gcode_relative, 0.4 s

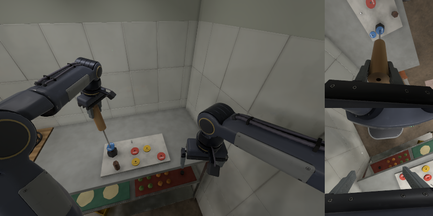R 295 -107 1121, 0 0 -100, 0 100 0, 110. L 486 355 1176, 7 25 -97, -97 26 0, 39. Base. Camera 58 7 1559, 78 6 -62, 8 -100 0

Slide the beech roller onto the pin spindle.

T2 G91 G1 X-0.1 Y0.0 Z-9.4 A0.0 B0.0 C0.0 S28.7
